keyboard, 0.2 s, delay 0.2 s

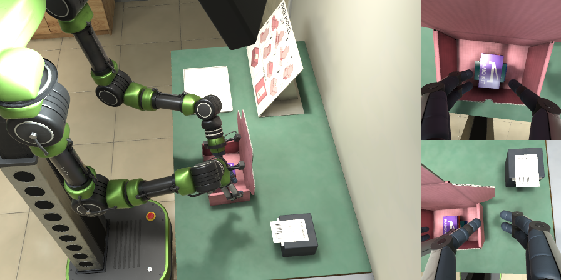R 41 1248 729, 44 90 6, 14 0 -99, 33, tips 0 -26 146, 12 25 146, -12 25 147. L -2 1325 879, 14 99 2, 13 0 -99, 62, tips 0 40 145, 12 -39 146, -12 -39 146. Base. Camera 1434, -3 80 59, 100 3 0

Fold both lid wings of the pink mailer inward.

R> d18 r4 s5 k3 q6 l2 z17 index 0 1 0 middle 0 1 0 L> a12 r17 w39 i2 e5 l3 x11
